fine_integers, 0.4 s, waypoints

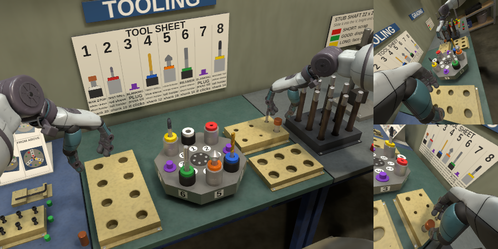R 853 -352 124, 1 -1 -100, 87 49 0, 32, tips 21 31 153, 34 84 155, 9 84 154. L 727 333 247, 1 1 -100, -53 85 0, 56, tips 21 -20 153, 34 -96 155, 9 -96 155. Base. Camera 64 318 766, 77 -29 -57, -37 -93 -4
85300,-35156,12372,15783,27054,-50,3224,2134,3143,15278,3360,8425,15452,883,8387,15397,72728,33251,24749,-8571,30157,61,5599,2097,-2002,15328,3402,-9646,15457,852,-9636,15491,0,0,0

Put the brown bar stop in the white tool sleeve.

85351,-34996,9371,15786,27055,-51,2386,2134,3543,15278,3360,7925,15452,883,7987,15397,72740,33234,24748,-8571,30157,66,5596,2091,-2027,15326,3403,-9629,15455,854,-9707,15490,5,-4,-3
